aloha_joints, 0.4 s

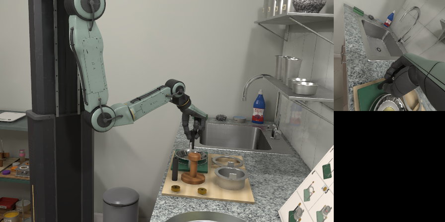R joints -81 3 110 3 -74 -5, 129 511 1013, 1 2 -100, 6 100 2, 13, tips 20 40 148, 31 72 150, 8 73 150, -14 50 72. Torso joints 833. Base. Camera 1224 -585 1466, -74 63 -22, 64 77 5
[-1.419, 0.044, 1.924, 0.051, -1.299, -0.089, 0.11, 0.020, 0.040, 0.148, 0.031, 0.072, 0.150, 0.008, 0.073, 0.150, -0.014, 0.050, 0.072, 0.833, 0.000, 0.000, 0.000]

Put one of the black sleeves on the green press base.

[-1.420, 0.041, 1.918, 0.051, -1.291, -0.089, 0.00, 0.020, 0.043, 0.147, 0.030, 0.069, 0.149, 0.008, 0.068, 0.149, -0.014, 0.051, 0.071, 0.833, 0.000, 0.000, 0.000]
